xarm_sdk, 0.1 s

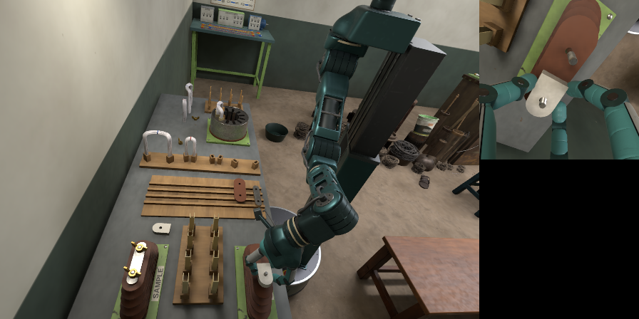R 102 586 129, 0 1 -100, -92 -40 0, 33, tips 0 -38 153, 15 9 153, -16 9 153. Base. Camera 176 898 699, 14 -76 -64, -94 -31 16
arm.set_servo_cartesian([102.0, 586.0, 129.1, -180.0, 0.4, -66.6])
arm.set_gripper_position(187)
arm.move_thumb(0.0, -37.9, 153.3)
arm.move_index(15.5, 8.9, 152.8)
arm.move_middle(-15.5, 9.0, 152.9)
base.move(0.0, 0.0, 0.0)

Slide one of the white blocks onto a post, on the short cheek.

arm.set_servo_cartesian([101.1, 587.2, 129.5, -178.7, -3.0, -67.1])
arm.set_gripper_position(101)
arm.move_thumb(0.0, -32.2, 152.1)
arm.move_index(11.4, 6.5, 151.0)
arm.move_middle(-15.6, 9.0, 153.3)
base.move(0.2, 0.0, 0.0)
